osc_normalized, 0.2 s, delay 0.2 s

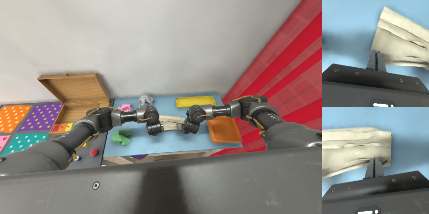R 411 -189 49, 35 0 -93, 0 -100 0, 2. L 413 12 49, 34 1 -94, -1 -100 -1, 3. Base. Head -5 57. Camera 120 -6 788, 54 -5 -84, -9 -100 0

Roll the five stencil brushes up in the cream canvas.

[-0.030, 0.003, -0.051, 0.011, -0.019, 0.000, 1.00, -0.030, -0.005, -0.049, 0.000, 0.000, 0.000, 1.00, 0.000, 0.000, 0.000, 0.000, 0.000]
